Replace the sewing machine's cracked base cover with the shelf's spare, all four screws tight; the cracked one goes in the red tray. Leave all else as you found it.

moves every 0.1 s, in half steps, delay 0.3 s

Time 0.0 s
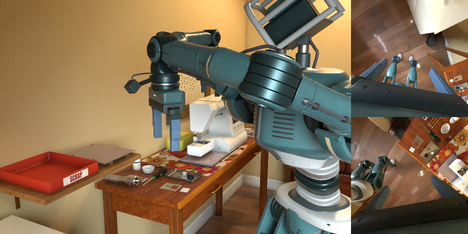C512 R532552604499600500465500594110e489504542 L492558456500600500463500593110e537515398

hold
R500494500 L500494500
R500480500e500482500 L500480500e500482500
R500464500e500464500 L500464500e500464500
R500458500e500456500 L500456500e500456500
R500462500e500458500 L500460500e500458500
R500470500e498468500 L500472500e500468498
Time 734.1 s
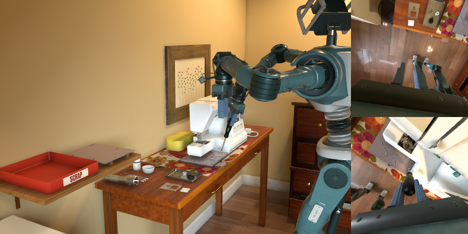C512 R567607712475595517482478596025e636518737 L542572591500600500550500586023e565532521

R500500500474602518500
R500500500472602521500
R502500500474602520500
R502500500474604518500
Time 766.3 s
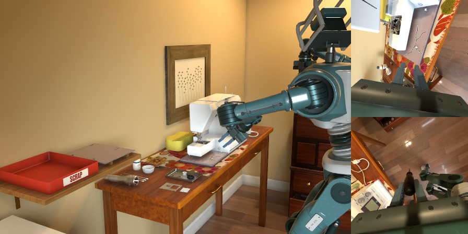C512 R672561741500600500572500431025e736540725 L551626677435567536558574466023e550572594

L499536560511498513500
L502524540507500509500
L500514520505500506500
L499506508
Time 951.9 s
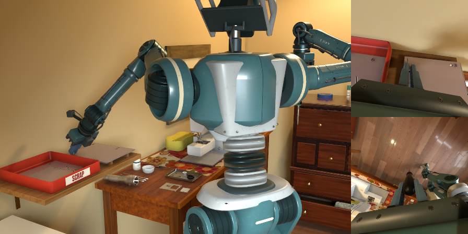C512 R623545613500600500522500402025e668524564 L394604588446575538557500582005e477510575

hold
hold
hold
hold
L500502500
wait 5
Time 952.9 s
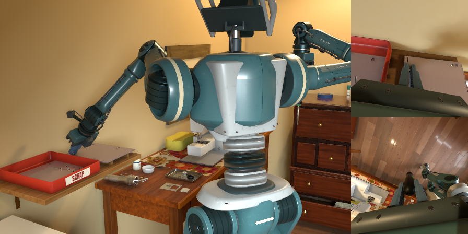C512 R623545613500600500522500402025e668524564 L394604588446575538557500582005e477511575

L500500498500500500510
L500500498500500500507
L500500500
hold
L500498500
L500494500
L500488500500500500503
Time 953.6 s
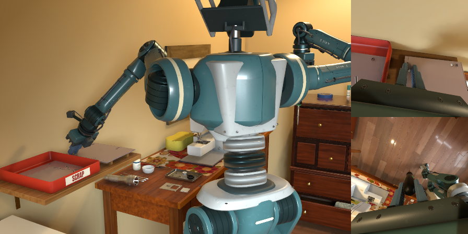C512 R623545613500600500522500402025e668524564 L394604588446575538557500582012e477511575

L500482500
L500484500500500500505
L500490500
L500496500
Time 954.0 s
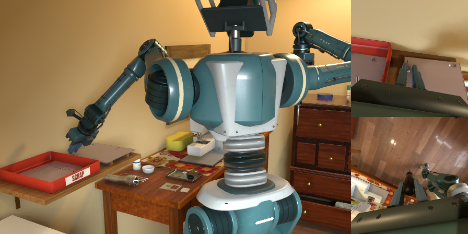C512 R623545613500600500522500402025e668524564 L394603588446575538557500582015e477510575

hold
hold
hold
L500466498e497460484
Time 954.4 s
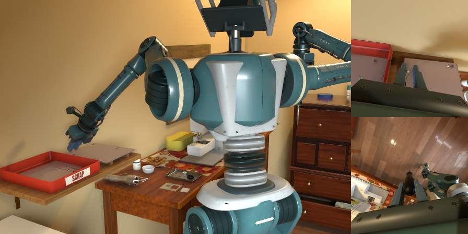C512 R623545613500600500522500402025e668524564 L394601588446575538557500582017e478507574

L497434492500502500504e497436472
L491434469502510502500e492448475
L485456445502518504504e474472482
L477470426504524504500
L474478414504528504505
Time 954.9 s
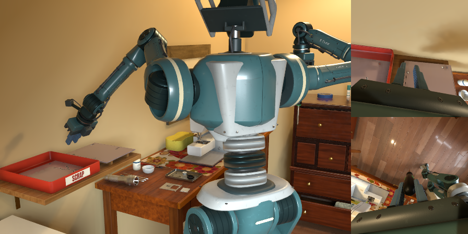C512 R623545613500600500522500402025e668524564 L393590585446574540560500580021e477498570

L476480410505528506500
L478482418507526505500e420494463
L485488449504516504500
L494496482
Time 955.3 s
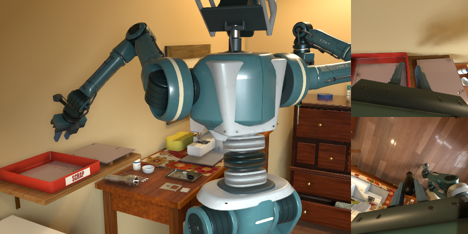C512 R623545613500600500522500402025e668524563 L389585570452572550572500569030e468496567

hold
hold
hold
hold
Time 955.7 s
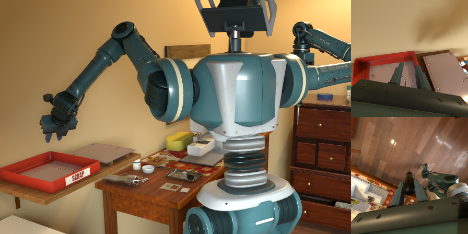C512 R623545613500600500522500402025e668524564 L386583561456569557579500561030e457495562

L498500500
L498500500
hold
hold
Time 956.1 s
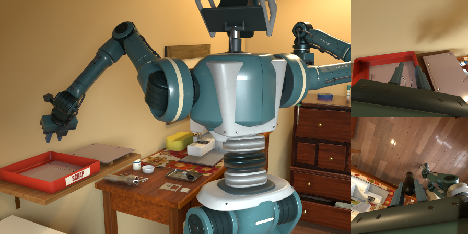C512 R623545613500600500522500402025e668524564 L386583561455569557579500562030e457495562

Le505518514
Le519550536
L498500500e529578550
Le530590547
Le528594540
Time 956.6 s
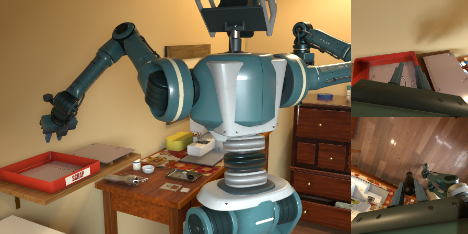C512 R623545613500600500522500402025e668524564 L386583561456569557579500562030e459500566

Le527594532
Le522594522
Le519596514
Le519598506
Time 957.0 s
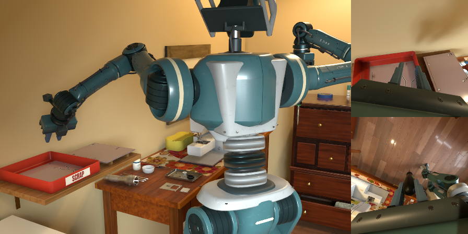C512 R623545613500600500522500402025e668524564 L386583561456570556579500562030e465520575

Le516600499
Le511594491
Le507592483
Le506590477
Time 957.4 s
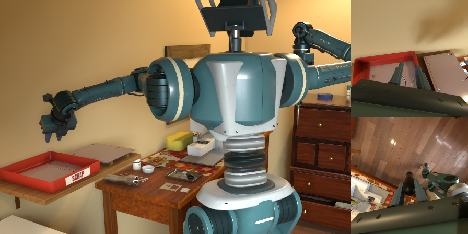C512 R623545613500600500522500402025e668524563 L386583561456570556579500562030e469536577

L498500498e503590470
Le499586464
Le496584458
Le496580452
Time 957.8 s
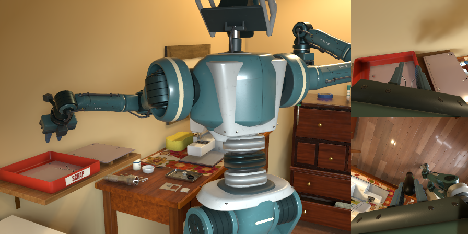C512 R623545613500600500522500402025e668524564 L386583561456570556579500561030e471556574

Le493576446
Le491572441
Le488566435
Le486560431
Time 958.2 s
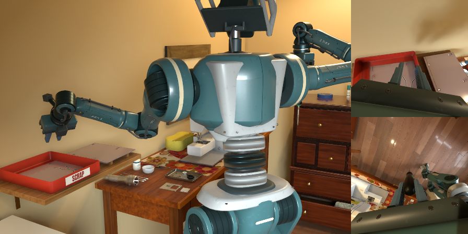C512 R623545613500600500522500402025e668524564 L386583561456570556579500562030e470578561

Le483556427
Le485540441
L500498500
hold
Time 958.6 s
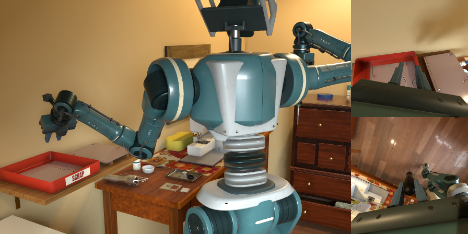C512 R623545613500600500522500402025e668524563 L386583561456570556579500562030e467592547

hold
hold
hold
B500497502
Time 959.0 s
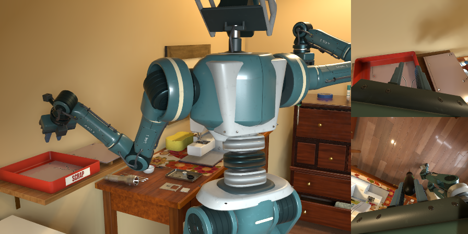C512 R623545613500600500522500402025e668524564 L386583561456570556579500561030e466594543

B500490507
B500483513
B500477518
B500472522
B500468524
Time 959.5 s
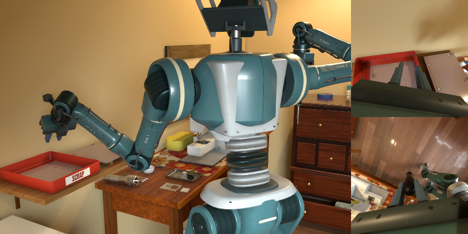C512 R623545615500600500523500403025e670524568 L388583560455570556578500562030e469594543

B500467525
B500469524
B500472522
B499477518
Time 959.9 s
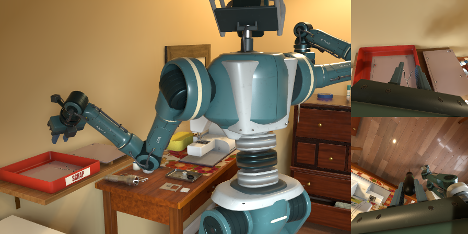C512 R628545626500600500530500404025e678524582 L396583555452570553574500568030e479594544

B499483513
B500490508
B501496504
B502496505
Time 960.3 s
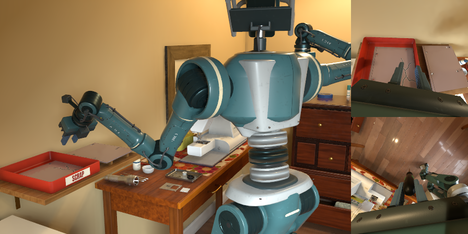C512 R632545636500600500535500406025e683524594 L405583551448570549569500572030e487594545

B503490511
B505483519
B506477526
L500500502 B508473532
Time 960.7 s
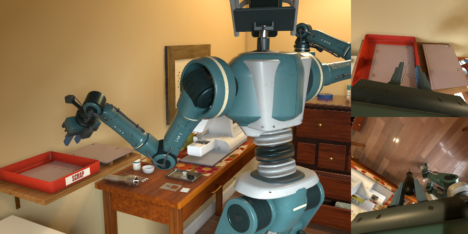C512 R631545639500600500537500407025e684524599 L406583549447570549568500573030e488594545

B510470536
B511467539
B511466541
B511465541
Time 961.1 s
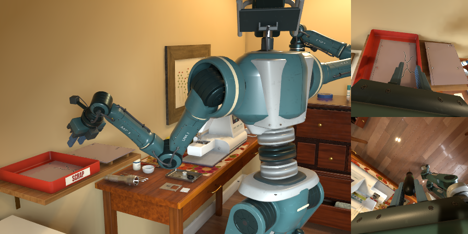C512 R629545652500600500545500411025e684524618 L412583544443570544562500579030e494594547

B511466540
B510468538
B509472534
B508476529
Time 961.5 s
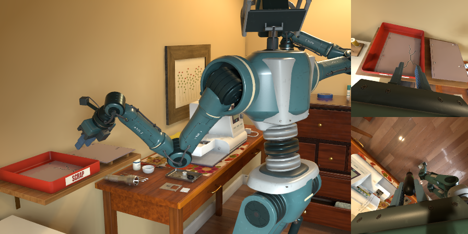C512 R622545672500600500556500417025e681524645 L420583537438570537551500586030e502594550

B506480524
B504485518
B503491510
B503496504
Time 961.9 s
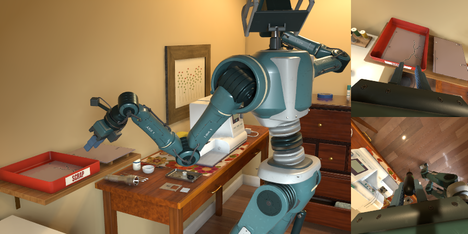C512 R616545685500600500563500422025e678524660 L427583533435570531544500590030e506594553

B509494505
B520487512
L498500504500500500500 B531478519
B538473523
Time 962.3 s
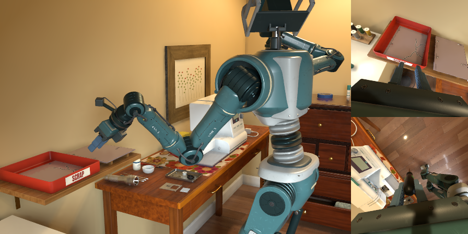C512 R613545691500600500566500425025e675524670 L430583532434570529540500592030e508594555

B539473524
B535476522
B527481516
B515489509
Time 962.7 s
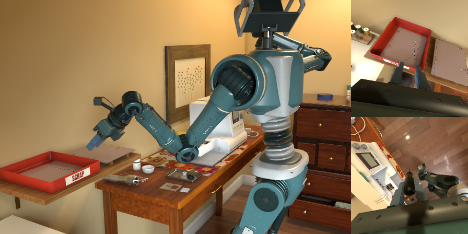C512 R600545708500600500570500429025e662524692 L426583538433570525535500594030e502594567

hold
hold
hold
hold
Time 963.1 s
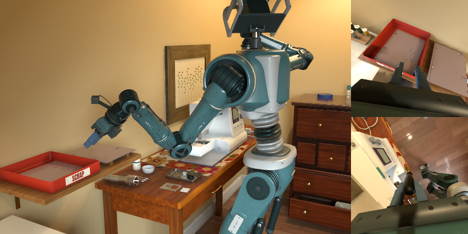C512 R589546720500600500573500432025e654524703 L423583543432570522531500595030e499594573

hold
hold
hold
L505502534486500499500
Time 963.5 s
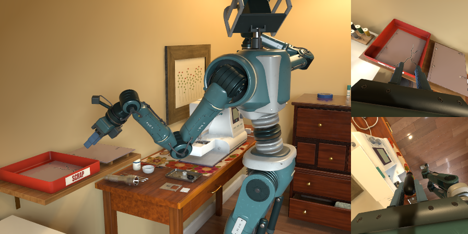C512 R590545718500600500573500431025e655524703 L424583542432570522531500595030e499594572

L512504567470498497500
L515504581464498497500
L513502579466498497500
L513504577466498497500
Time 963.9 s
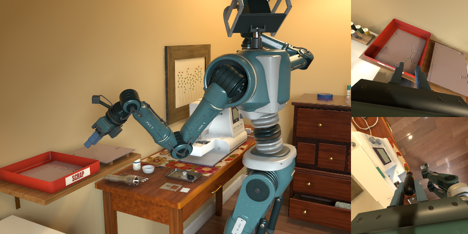C512 R590545718500600500573500431025e655524703 L424584547432572517531507595030e504596576

L513504579466500497500
L513502581466500497500e527506512
L513500579466498497500e514506499
L513502577465498495500e508500503
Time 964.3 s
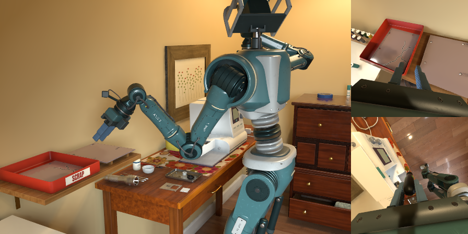C512 R590545719500600500573500432025e655524703 L427584564434575495529531590030e514598582

L513502577465500495500e505494516
L513500581466500497500
L513500581466498497500
L513500579468498497500
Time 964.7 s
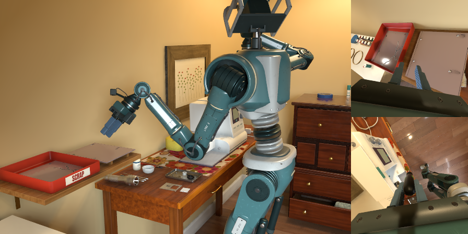C512 R590545719500600500573500432025e655524703 L430585582436573475530554579030e517598584

L513500579467500495500
L513498581465500495500
L513498579466498497500
L513502573466500497500
